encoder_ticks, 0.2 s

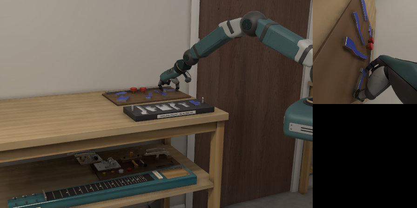R joints 12 58 66 7 -50, 820 -174 23, 26 -52 -81, 90 43 0, 39, tips 15 9 124, 15 84 126, 6 44 71. Torso joints 581. Base. Camera -221 1399 454, 56 -79 -26, -81 -58 1
2182,2704,2795,2128,1482,39,15,9,124,15,84,126,6,44,71,581,0,0,2048

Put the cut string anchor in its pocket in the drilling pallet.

2186,2726,2724,2226,1578,36,15,11,125,16,82,126,6,44,71,581,0,0,2048
